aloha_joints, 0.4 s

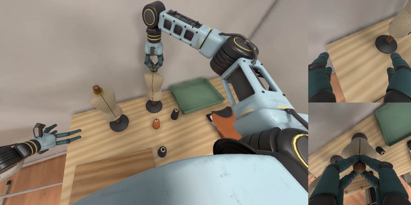R joints 94 29 -81 69 89 -101 160, 572 -175 385, -1 0 -100, -50 -87 0, 0, tips 19 -7 130, 19 7 130, -19 7 130, -19 -7 130. L joints -24 104 -21 113 35 4 136, 451 361 187, 61 -36 -71, -50 -86 0, 112, tips 19 73 127, 19 -73 127, -19 -73 127, -19 73 127. Torso joints 799. Base. Head -19 55. Camera 122 -22 729, 54 -18 -82, -32 -95 0
[-0.426, 1.820, -0.369, 1.977, 0.618, 0.065, 2.369, 1.00, 0.019, 0.073, 0.127, 0.019, -0.073, 0.127, -0.019, -0.073, 0.127, -0.019, 0.073, 0.127, 1.637, 0.507, -1.418, 1.196, 1.561, -1.766, 2.785, 0.00, 0.019, -0.007, 0.130, 0.019, 0.007, 0.130, -0.019, 0.007, 0.130, -0.019, -0.007, 0.130, 0.799, 0.000, 0.000, 0.000, -0.326, 0.959]

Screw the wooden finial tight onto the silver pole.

[-0.436, 1.815, -0.360, 1.974, 0.615, 0.064, 2.368, 1.00, 0.019, 0.074, 0.126, 0.019, -0.073, 0.127, -0.019, -0.073, 0.127, -0.019, 0.074, 0.126, 1.634, 0.508, -1.417, 1.197, 1.561, -1.763, 1.957, 0.17, 0.019, -0.017, 0.131, 0.019, 0.017, 0.131, -0.019, 0.017, 0.131, -0.019, -0.017, 0.131, 0.801, 0.000, 0.000, 0.000, -0.326, 0.959]
